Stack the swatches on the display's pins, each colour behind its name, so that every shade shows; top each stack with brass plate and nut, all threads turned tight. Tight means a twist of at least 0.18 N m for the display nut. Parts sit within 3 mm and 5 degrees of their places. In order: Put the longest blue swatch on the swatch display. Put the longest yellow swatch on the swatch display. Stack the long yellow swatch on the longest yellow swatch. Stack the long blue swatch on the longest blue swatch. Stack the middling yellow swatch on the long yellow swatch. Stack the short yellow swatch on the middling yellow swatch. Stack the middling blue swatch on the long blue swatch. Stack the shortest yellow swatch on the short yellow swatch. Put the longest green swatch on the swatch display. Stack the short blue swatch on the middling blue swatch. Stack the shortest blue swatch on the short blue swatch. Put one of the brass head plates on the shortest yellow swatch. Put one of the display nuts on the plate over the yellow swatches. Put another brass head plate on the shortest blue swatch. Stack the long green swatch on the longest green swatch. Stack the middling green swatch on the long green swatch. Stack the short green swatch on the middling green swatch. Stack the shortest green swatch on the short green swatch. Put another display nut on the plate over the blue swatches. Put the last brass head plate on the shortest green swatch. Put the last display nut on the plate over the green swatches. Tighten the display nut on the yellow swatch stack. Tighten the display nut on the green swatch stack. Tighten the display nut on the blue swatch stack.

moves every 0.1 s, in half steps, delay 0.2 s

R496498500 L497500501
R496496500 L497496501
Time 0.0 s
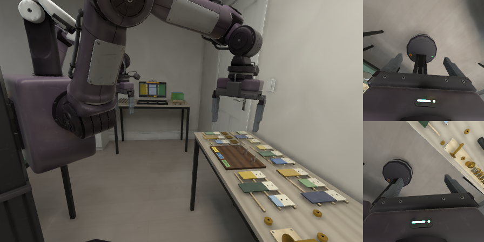C515 R539530365500600500579500439110e473464326 L434541436500600500579500439110e358459460

R498488499e502490504 L497490498e503490499
R498478499e503480502 L497480498e503480499
R496470500e504472500 L496472500e504470500
R496462500e503464502 L496464500e504464500
R497454501e501458505 L497454501e503458499
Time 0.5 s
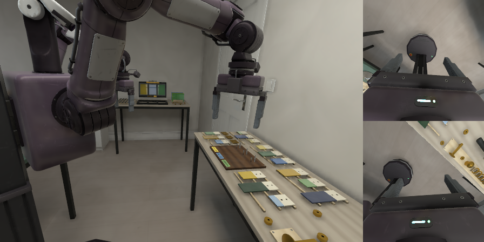C515 R539527365500600500579500439110e473461327 L434538436500600500579500439110e358456460

R497448501e499454509 L497448501e500456496
R496450500e500456507 L497450501e500456496
R497452498e502458504 L497454498e502458497
R497456498e502460504 L497458498e503460499
R497460501e503462502 L497460498e504462500
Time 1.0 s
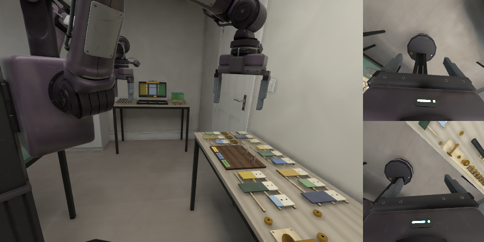C515 R539515365500600500579500439110e473450328 L434525436500600500579500439110e358445459

R497460501e503462502 L497460501e503462499
R497460501e503460502 L497460501e503460499
R496458500e503460502 L496460500e503460499
R496458500e503460502 L496462500e504460500
R497458498e503460502 L496458500e504460500
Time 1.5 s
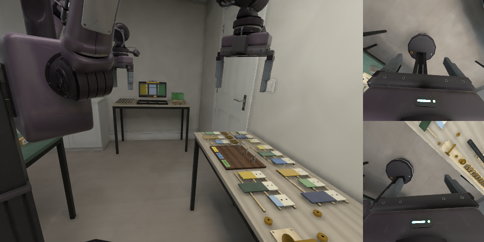C515 R539503365500600500579500439110e473439328 L434514436500600500579500439110e358434459

R497460498e503460502 L497460498e504460500
R496458500e502460504 L498458499e503460499
R496458500e503460502 L497460501e503460499
R497458501e503460502 L496460500e503460499
R497458501e503460502 L496460500e503460499
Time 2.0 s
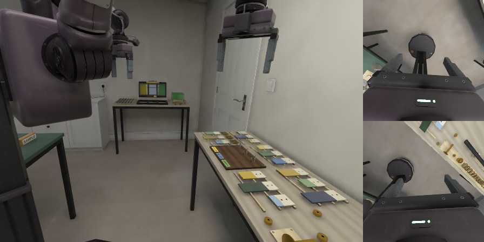C515 R539492365500600500579500439110e473427328 L434503436500600500579500439110e358423459

R496460500e503460502 L496460500e504460500
R496458500e503460502 L496458500e504460500
R497456498e502460504 L497458498e503460499
R497458498e502460504 L497460498e503460499
R496458500e502460504 L497460501e503460499
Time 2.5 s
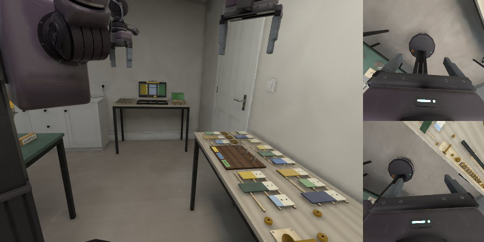C515 R539481365500600500579500439110e473416327 L434492436500600500579500439110e358412459

R496460500e503460502 L497460501e504460500
R496464500e505462499 L496464500e506460501
R496470500e508466495 L496470500e507462504
R497478501e507476497 L496480500e507474504
R498488499e503488502 L497490498e504488500
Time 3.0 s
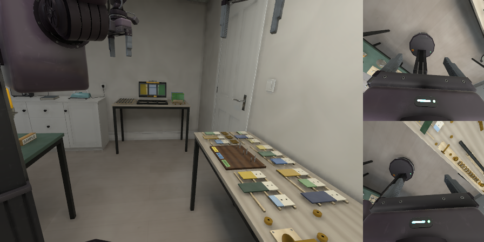C515 R539471365500600500579500439110e473405327 L434481436500600500579500439110e358400459

hold
R496496500
hold
hold
hold
